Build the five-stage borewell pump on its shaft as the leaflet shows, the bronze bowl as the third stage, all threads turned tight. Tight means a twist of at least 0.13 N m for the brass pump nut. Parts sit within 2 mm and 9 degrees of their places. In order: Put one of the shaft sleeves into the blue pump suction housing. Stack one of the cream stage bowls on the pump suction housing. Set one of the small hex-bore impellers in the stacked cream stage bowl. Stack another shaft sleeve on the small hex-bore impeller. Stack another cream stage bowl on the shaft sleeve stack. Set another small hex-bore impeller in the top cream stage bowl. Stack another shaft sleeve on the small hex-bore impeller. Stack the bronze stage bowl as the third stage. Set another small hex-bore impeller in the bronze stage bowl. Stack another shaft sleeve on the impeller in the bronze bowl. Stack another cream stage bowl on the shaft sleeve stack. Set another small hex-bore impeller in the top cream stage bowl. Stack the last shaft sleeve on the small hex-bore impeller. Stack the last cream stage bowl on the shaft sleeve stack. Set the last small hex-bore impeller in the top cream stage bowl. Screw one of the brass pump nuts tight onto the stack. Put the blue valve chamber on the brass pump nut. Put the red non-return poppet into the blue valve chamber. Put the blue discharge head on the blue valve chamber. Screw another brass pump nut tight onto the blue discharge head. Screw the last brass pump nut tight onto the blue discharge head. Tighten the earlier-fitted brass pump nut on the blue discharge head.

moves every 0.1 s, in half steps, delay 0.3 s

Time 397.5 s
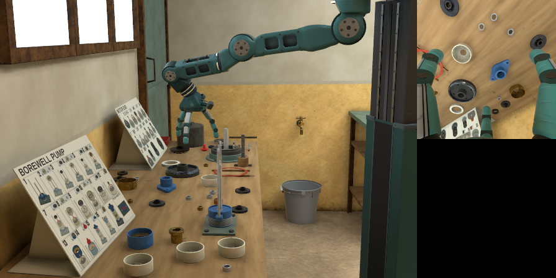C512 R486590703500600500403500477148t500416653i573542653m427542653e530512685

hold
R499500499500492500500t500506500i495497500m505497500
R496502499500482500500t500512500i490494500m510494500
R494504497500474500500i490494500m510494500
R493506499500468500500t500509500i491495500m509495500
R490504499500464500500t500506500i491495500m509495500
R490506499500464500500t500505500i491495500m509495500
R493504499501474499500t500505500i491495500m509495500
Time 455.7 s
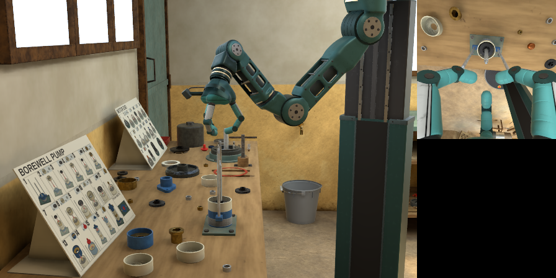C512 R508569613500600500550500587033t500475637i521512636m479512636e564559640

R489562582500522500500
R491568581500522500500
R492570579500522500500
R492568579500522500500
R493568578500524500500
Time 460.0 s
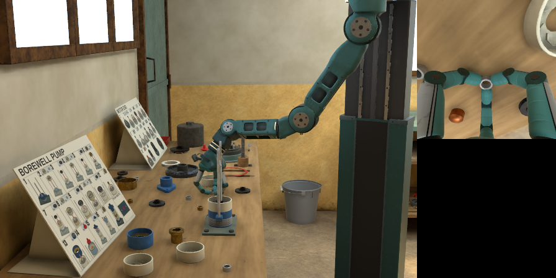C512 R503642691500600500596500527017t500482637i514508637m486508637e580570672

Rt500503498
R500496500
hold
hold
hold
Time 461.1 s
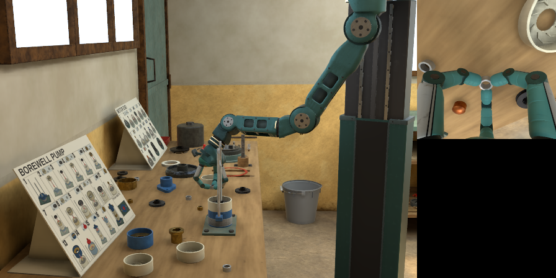C512 R503637691500600500596500527017t500482636i514508636m487508636e581571671

hold
hold
hold
R500474477500494500500
R498446456500490500500
R498430442500486500500t500504498i495496496m505496497
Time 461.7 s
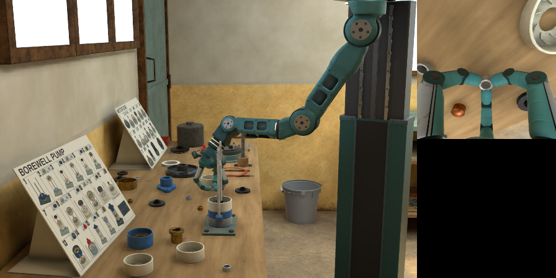C512 R503639691500600500596500527017t500482636i514508636m487508636e581573671

R500424435500484497500i494496496m506495496
R500420432500482497500t500505497i493495495m507495495
R501418434500482500500i493495495m507494495
R501418434500482500500i493495495m507494495
R502418432499482499500i493495495m507494495
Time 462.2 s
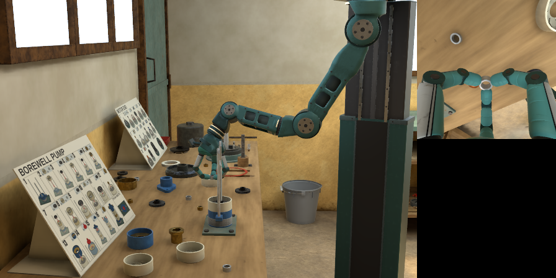C512 R503622677500600501592500538016t500482636i514508636m487508636e582574667

R502418432499482499500i493495494m507494495
R502418432499482499500i493495494m507494495
R501418431499482499500i493495495m507494495
R502418432499482499500i493495495m507494495
R505418432499482499500i493494495m507494495
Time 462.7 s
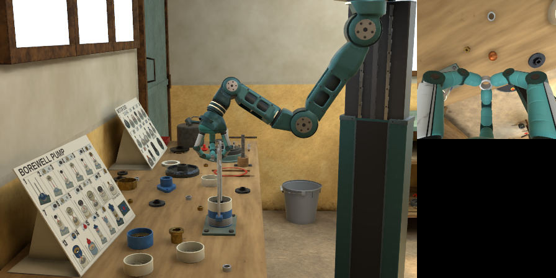C512 R503600659499600501584500554016t500482635i514508636m487508636e578572661

R505420432499482499500i493494495m507494495
R507424428499482499500i493494495m507494495
R508432421501480499500i493494495m507494495
R509448411501478499500i493494495m507494495
R512468405499476499500i493494495m507494495
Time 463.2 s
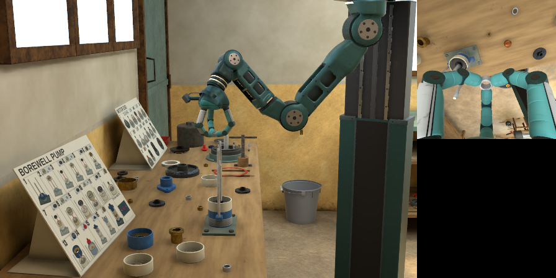C512 R504577640499600500574500567016t500482635i514508636m487508636e567565654

R514500409499476499500i493494495m507494495
R512534422500480500500i493494495m506494495
R508568455499488501500i493494495m506494495
R503588486i493494495m506494495
R499582501i493494495m506494495
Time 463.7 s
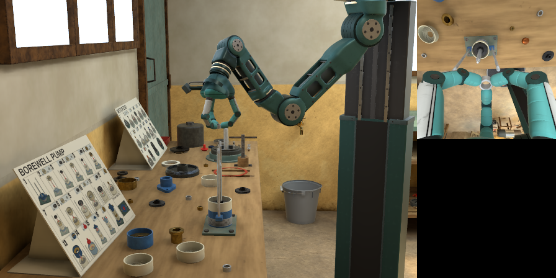C512 R508570616500600501558499582016t500482635i514508636m487508636e562559642

R500564503i493494495m506494495
R499534501i493494495m506494495
R500512500500500500500i493494495m506494495
Ri493494495m506493495
Ri493494495m506493495
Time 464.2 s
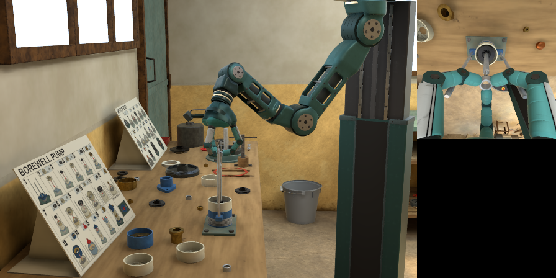C512 R508589612500600500555500583016t500482635i514508636m487508636e571567641

Ri493494495m506493495
R499502501t500505497i493494495m506493495
R499504501i493494495m506493495
R499506501i493494495m506493495
R500508500i493494495m506493495
R500510500i494494495m506493495
R500510500i494494495m506493495
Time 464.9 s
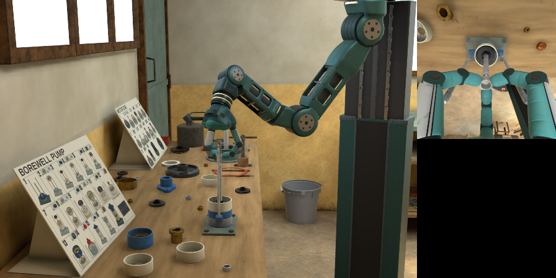C512 R508590612500600500555500583016t500482635i514508636m487508636e572567642

R500510500i494494495m506493495
R500510500i494494495m506493495
R500510500i494494495m506493495
R500508500i494494495m506493495
R500508500i494494495m506493495
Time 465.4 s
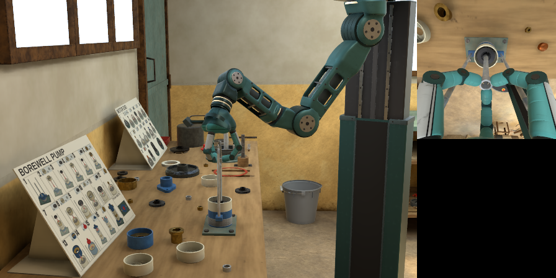C512 R508593612500600500555500583016t500482635i514508636m487508636e573568642

R500508500i494494495m506493495
R500506500i494494495m506493495
R500504500i494494495m506493495
Ri494494495m506493495
Ri494494495m506493495
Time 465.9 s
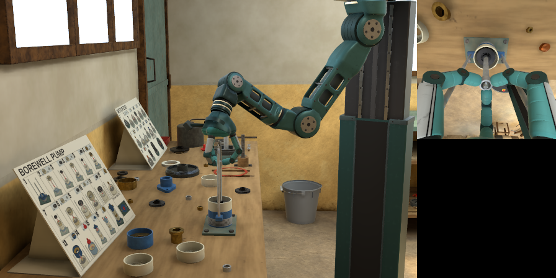C512 R508595612500600500555500583016t500482635i514508636m487508636e573569642

R500504500i494494495m506493495
R500524500i494494495m506493495
R500548500i494494495m506493495
R500564500i494494495m506493495
R500566500i494494495m506493495
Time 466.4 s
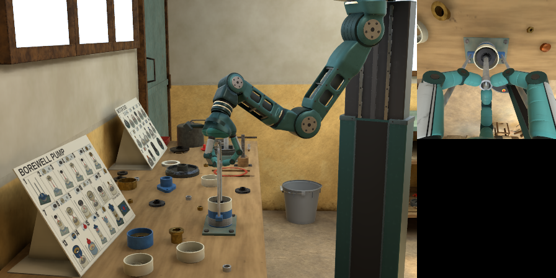C512 R508596612500600500555500583016t500482635i514508636m487508636e574569642

R500556500i494494495m506493495
R500538500i494494495m506493495
R500520500i494494495m506493495
Ri494494495m506493495
Ri494494495m506493495
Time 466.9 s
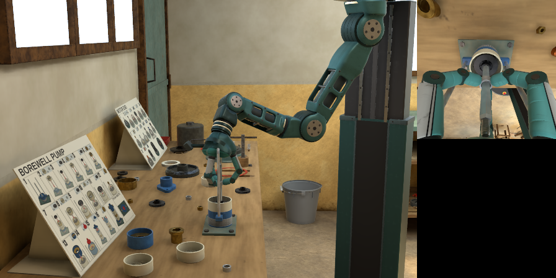C512 R508611612500600500555500583016t500482635i514508636m487508636e578572643

Ri494494495m506493495
Rt500504498i496495497m505494496
Rt500501499i498498499m502498499
R499498501t500499500i501500500m499500500
R499496501t500499500m499501500
R500490500t500498500i502501500m498501500
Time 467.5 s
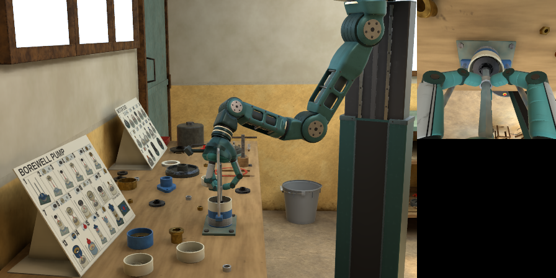C512 R508614612500600500555500583016t500482635i514508636m487508636e579573644

R500462500t500498499i502501499m498501499
R500432500t500494500i506503499m494504499
R500408500t500489501i510506500m489506500
R500396500t500486505i514508505m486508505
R500392500t500485512i516509513m484509513
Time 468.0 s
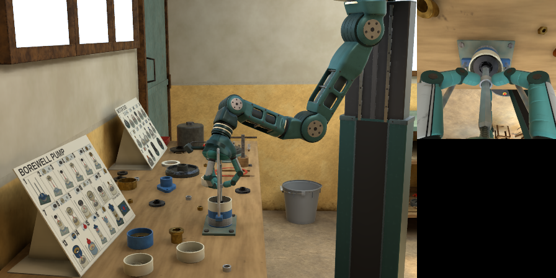C512 R508610612500600500555500583021t500480636i516509636m484509636e578572643

R500392500t500483516i516509516m484509516
R500392497t500482512i516509512m484509512
R497394489t500488505
R490408465501496499500t500494501
R483430441501492499500
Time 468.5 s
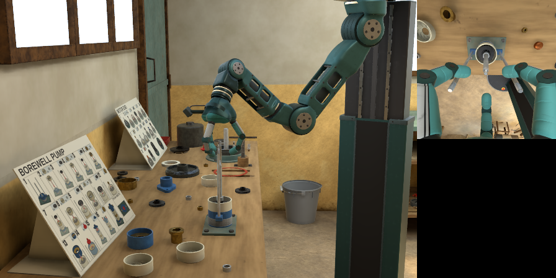C512 R508582612499600500555500583063t500460647i535520647m465520647e568565641

R478480420500490500500t500499500
R477528410500488500500
R478558411500490500500
R480570418499492501500
R483574424499492501500
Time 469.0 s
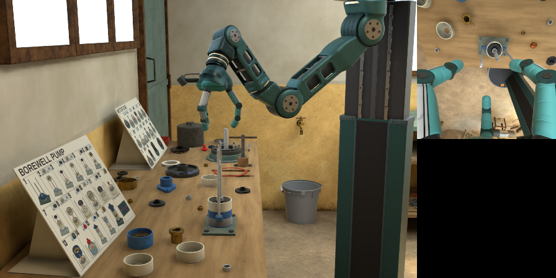C512 R504562601500600500551500586087t500448653i545526653m455526653e557551632

R483574427499492501500
R485566435499492501500
R490552448
R493528470497498503500
R497510492
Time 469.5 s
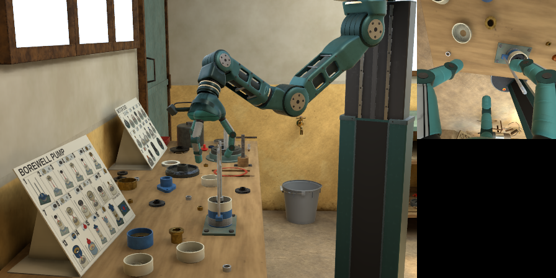C512 R499580578501600501543499590087t500448653i545526653m455526653e560548622

hold
hold
hold
R500502500
R500502500
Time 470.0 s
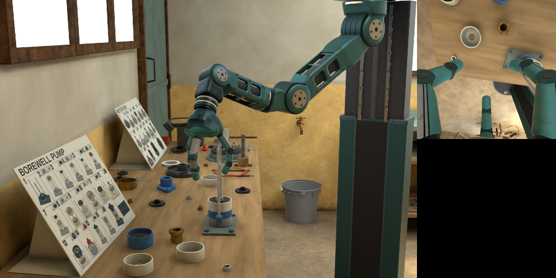C512 R498587571500600500541500591087t500448653i545526653m455526653e560546619

R499502501
hold
hold
hold
B504500500
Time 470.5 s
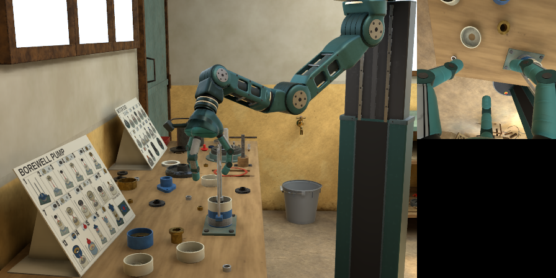C512 R498587571500600500541500591087t500448653i545526653m455526653e560547619

B517500500
B531500500
B539500500
B537500500
B527500500
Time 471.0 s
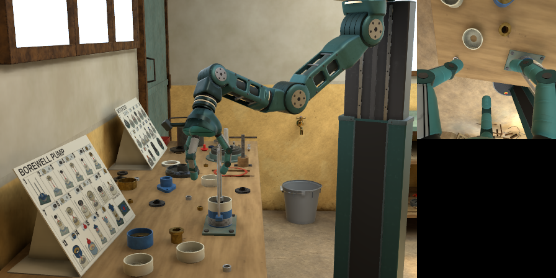C512 R496586568500600499541501591087t500448653i545526653m455526653e558547617

hold
hold
hold
hold
hold
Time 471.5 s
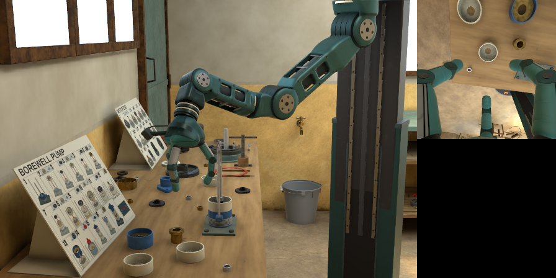C512 R486588554501600501541499591087t500448653i545526653m455526653e549547604

hold
hold
hold
hold
hold
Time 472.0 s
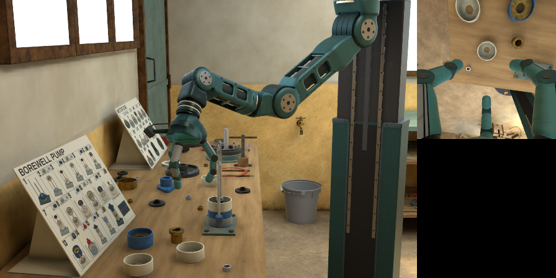C512 R487588555500600500541500591087t500448653i545526653m455526653e550547604

R499504499
R497512497e500510500
R499524499e500524500
R501536501e500536500
R501546501e501542501
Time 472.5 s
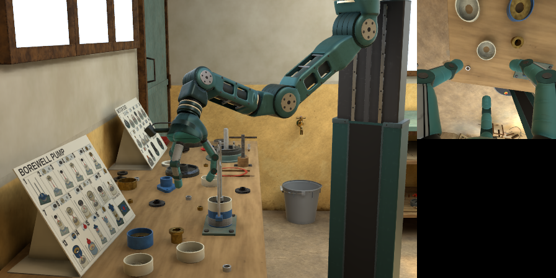C512 R487588556500600500541500591087t500448653i545526653m455526653e550547604

R500550500e501544501
R500548500e501544501
R500542500e500542500
R500538500e500540500
R500538500e500540500
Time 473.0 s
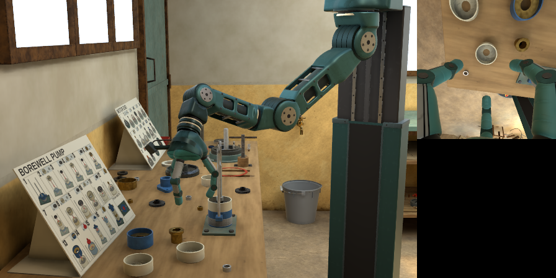C512 R487599556500600500541500591087t500448653i545526653m455526653e550556604

R500540500e500540500
R500538500e500540500
R500538500e500540500
R500536500e499538499
R500526500e499536499
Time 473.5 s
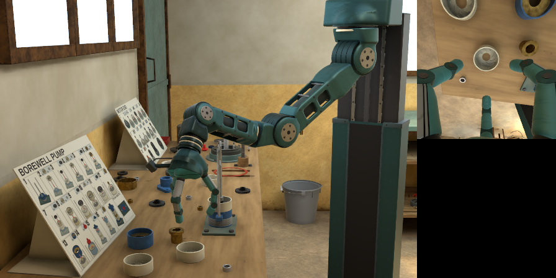C512 R487611556500600500541500591087t500448653i545526653m455526653e550568604

R500512500e499520499
hold
hold
hold
hold
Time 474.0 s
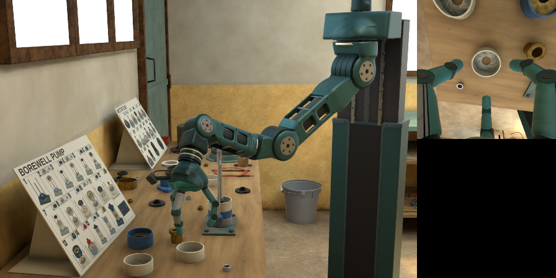C512 R487617556500600500541500591087t500448653i545526653m455526653e550577604

R501530499
R500556500
R501564501
R500558500
R500546500
R500532500
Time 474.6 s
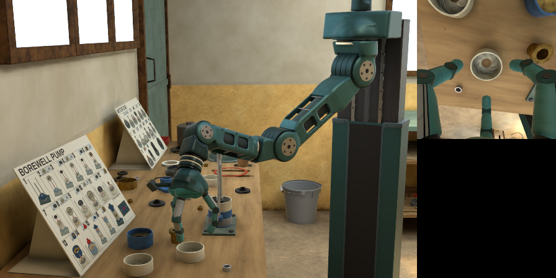C512 R487624556500600500541500591087t500448653i545526653m455526653e550578605

R500516500
hold
R500500500
hold
hold
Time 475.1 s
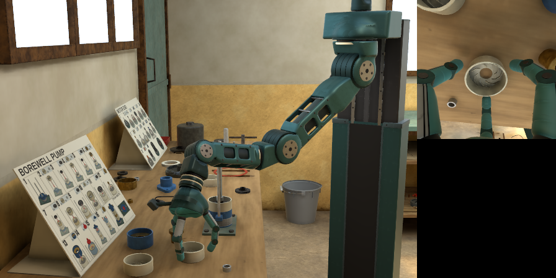C512 R487634556500600500541500591087t500448653i545526653m455526653e552580605

hold
R501498501
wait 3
Rt500505500i496498500m504498500
hold
Rt500505500i496498500
Rt500505499i496497499m504497499
Rt500505497i496497497m505497497
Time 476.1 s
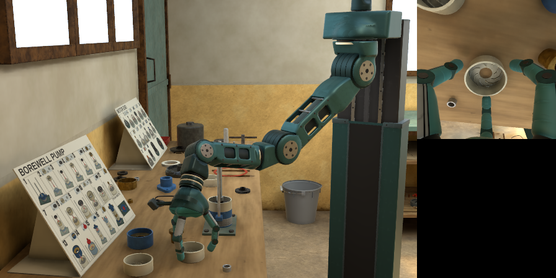C512 R487634556500600500541500591087t500448653i545526653m455526653e552580606

Rt500505496i496497497
Rt500506493i495497493m505497494
Rt500501500i498499499m501499500
Rt500505501i493496500m507496500
Rt500510501i487493500m513492499
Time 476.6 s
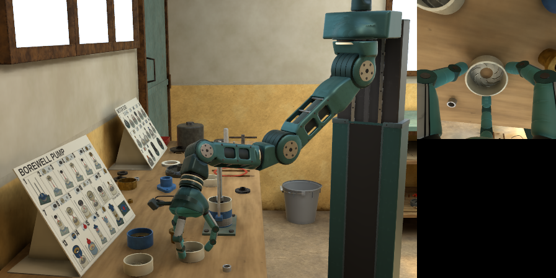C512 R487634556500600500541500591070t500457650i538522650m462522651e552580606

Rt500514498i483490497m518490496
hold
hold
hold
R500480500
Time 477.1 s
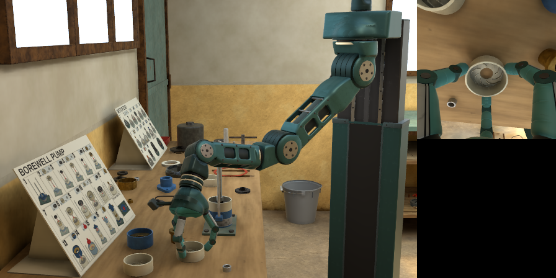C512 R487634556500600500541500591067t500458650i536521650m464521650e552580606

R499446501500502500500
R494420511500506500500
R489408531500512500500
R481408551500516500500
R474418567501518499500
R471426575501520499500
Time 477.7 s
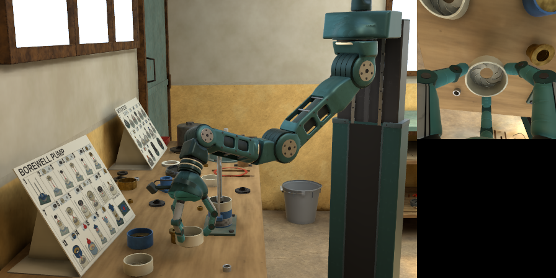C512 R487622558500600500544500590067t500459650i536521650m464521650e551579606

R471428578501522499500
R472430579501522499500
R474428578500522500500
R475428579500524500500
R475428579501522499500
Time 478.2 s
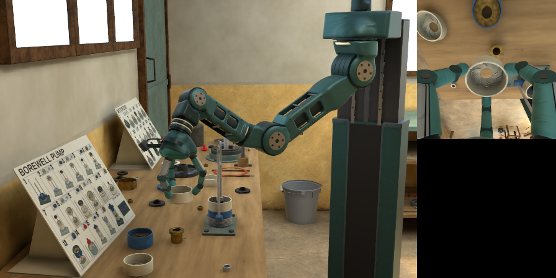C512 R479600577500600500560500580067t500459650i536521650m464521650e544575612

R475430579501522499500
R475430579500522500500
R476428578500522500500
R479428578501522499500
R481434574503520500500
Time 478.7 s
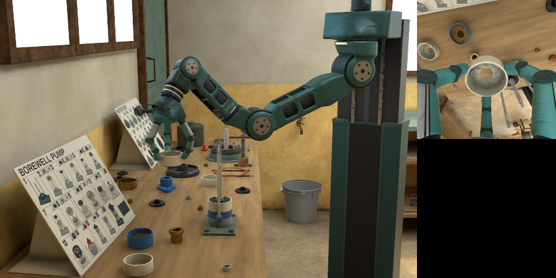C512 R472580599500600500576500565067t500459650i536521650m464521650e536566621

R483444562501518501500
R490462541500512500500
R496484518
hold
hold
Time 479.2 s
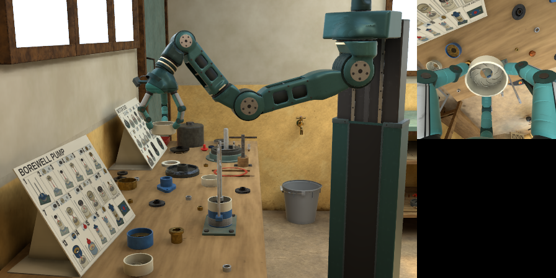C512 R467563619500600500587500550067t500459650i536521650m464521650e529553631

hold
hold
B500500504
B500500514
B500500530
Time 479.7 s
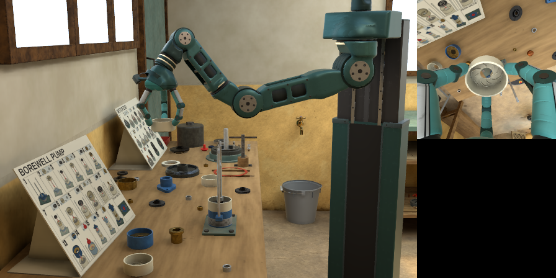C512 R467562620500600500587500549067t500459650i536521650m464521650e528551633

R501498496 B500500545
R501498493 B500500556
B500500564
B500500569
B500500571
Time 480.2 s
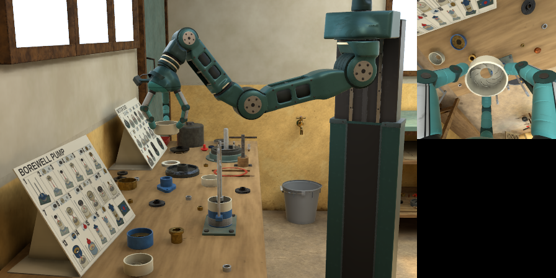C512 R471562604500600500582500558067t500459650i536521650m464521650e531551625

B500500568
B500500562
B500500552
B500500540
R500500503 B500500525
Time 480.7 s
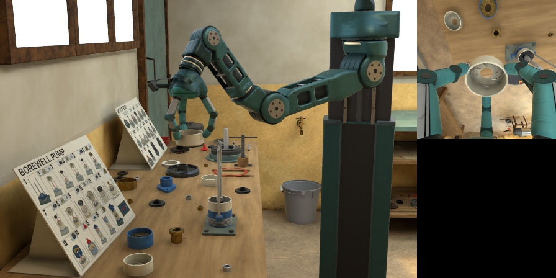C512 R490562566500600500564500577067t500459650i536521650m464521650e542551602

R499500504 B499500510
R496500504 B493500501
B482500499
B468500499
B456500499
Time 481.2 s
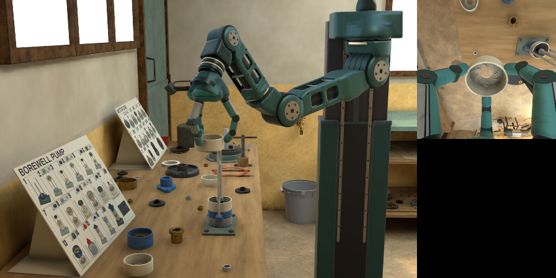C512 R501562553500600500556500583067t500459650i536521650m464521650e550551592

B447500499
B442500500
B439500500
B439500500
R501500499 B442500500
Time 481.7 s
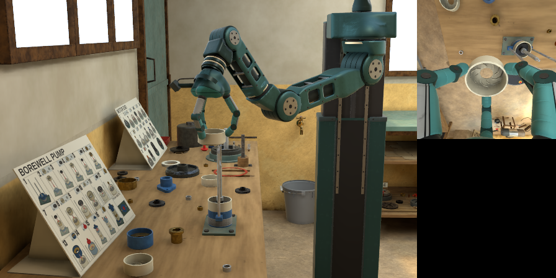C512 R503562576500600500556500583067t500459650i536521650m464521650e552550612

B448500500
B457500499
B469500499
B482500500
hold
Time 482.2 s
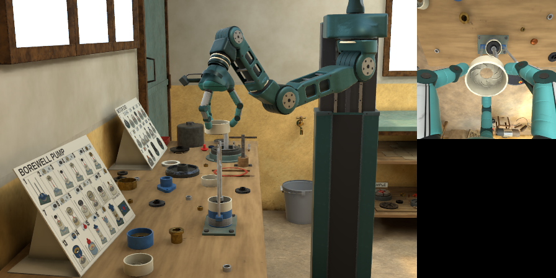C512 R507562607500600500556500583067t500459650i536521650m464521650e556551643

hold
hold
hold
hold
Rt500513496m516489495
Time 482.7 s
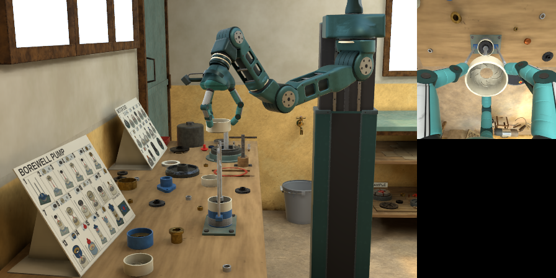C512 R507562613500600500556500583067t500459650i536521650m464521650e557551652

Rm516489495
Rm516489495
Rm516489496
Rt500513497m516489496
R501510501m516489496
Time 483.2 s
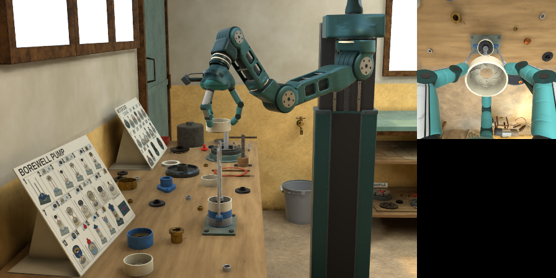C512 R507562613500600500556500583066t500459650i536521650m464521650e557551652

R501540499m516489495
R500570494m516489495
R501590496m516489495
R501600499m516489495
R500602500m516489495
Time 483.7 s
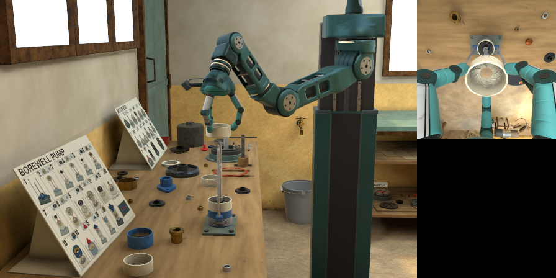C512 R507568613500600500556500583067t500459650i536521650m464521651e558554653

R500600500m516489495
R501598501499500501500m516489495
R501590501m516489495
R500574500m516489495
R500552500i484492496m516489495
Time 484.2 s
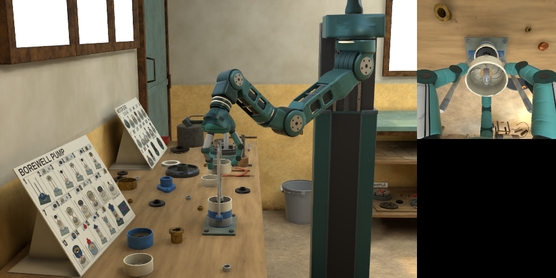C512 R507595612500600500556500583067t500459650i536521650m464521651e564570656

R500524500m516489495
Rm516489495
Ri484492496m516489495
Ri484492496m516489495
R503500500i484492496m516489495
